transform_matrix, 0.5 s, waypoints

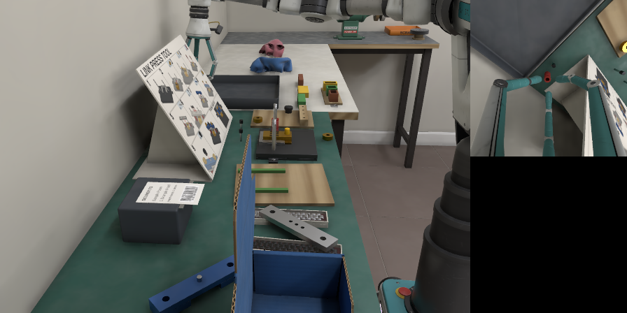R 740 -390 101, 7 11 -99, -31 95 9, 35, tips 0 -24 200, 21 12 199, -21 12 200. Base. Camera 409 926 480, 14 -89 -43, -99 -15 -2
matrix: -0.949 -0.308 0.072 0.740 -0.299 0.948 0.114 -0.390 -0.103 0.086 -0.991 0.101; gripper: 0.035; thumb: 0.000 -0.024 0.200; index: 0.021 0.012 0.199; middle: -0.021 0.012 0.200
base: 0.000 0.000 0.000

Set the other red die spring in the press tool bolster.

matrix: -0.945 -0.317 0.081 0.752 -0.308 0.946 0.105 -0.378 -0.110 0.075 -0.991 0.037; index: 0.020 0.012 0.199; middle: -0.020 0.012 0.200
